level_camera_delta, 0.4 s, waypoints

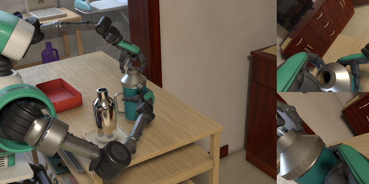R -57 719 1502, -62 21 76, 77 -1 64, 96, tips 16 -10 123, 22 106 124, 5 101 127, -12 101 123, -28 99 105. L -61 600 1503, -1 100 1, -100 -1 -10, 61, tips 15 -9 124, 24 -85 125, 6 -85 125, -10 -40 64, -22 -40 58. Base. Camera 834, -3 42 90, 100 6 0

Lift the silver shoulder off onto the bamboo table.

R500503500499500500488t497529502i499473505m500487500r500493501l500501500 L502499501498594499501t500500500i500500500m500500500r500499501l501500501 B500500500
